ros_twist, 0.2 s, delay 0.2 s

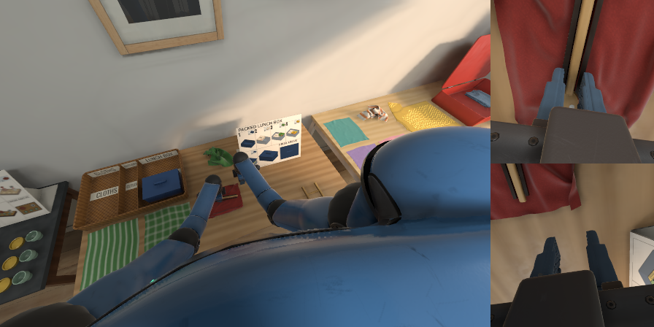R 503 -153 842, 0 0 -100, 100 -9 0, 33. L 462 5 780, -1 1 -100, -99 16 1, 20. Base. Camera 95 -24 1726, 49 -18 -85, -35 -94 0

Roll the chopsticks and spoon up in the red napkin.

right_twist: {linear: {x: 0.001, y: 0.010, z: -0.002}, angular: {x: 0.00, y: 0.00, z: 0.00}}
right_gripper: {position: 0.033}
left_twist: {linear: {x: 0.014, y: 0.024, z: 0.063}, angular: {x: 0.00, y: 0.00, z: 0.00}}
left_gripper: {position: 0.023}
cmd_vel: {linear: {x: 0.000, y: 0.000}, angular: {z: 0.00}}
